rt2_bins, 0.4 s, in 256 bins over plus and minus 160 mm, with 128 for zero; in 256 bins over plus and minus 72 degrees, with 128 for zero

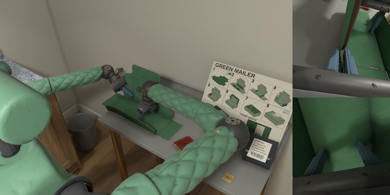R 751 182 17, 0 23 -97, 100 -2 0, 70. L 827 341 47, -1 -90 -43, -100 1 -1, 11. Base. Camera -44 -540 1007, 58 52 -63, 62 -78 -7

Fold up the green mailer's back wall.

0 128 128 128 128 128 128 92 128 128 128 128 128 128 255 128 128 128
